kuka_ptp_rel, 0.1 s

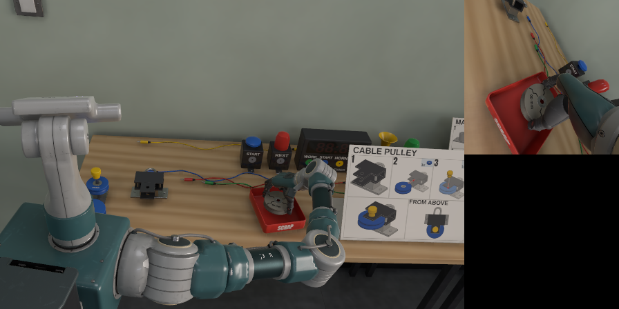R joints 57 62 -55 64 106 -63 -62, 600 -405 849, 6 0 -100, 64 77 4, 83, tips 15 -2 125, 24 97 126, 6 96 126, -10 43 56, -22 42 51. Torso joints 645. Base. Camera -401 -267 1778, 79 2 -61, 11 -99 10

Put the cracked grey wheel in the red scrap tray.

PTP_REL {A1 -0.59, A2 -0.43, A3 0.10, A4 -0.61, A5 0.07, A6 0.44, A7 -0.64}
GRIP(68.0)
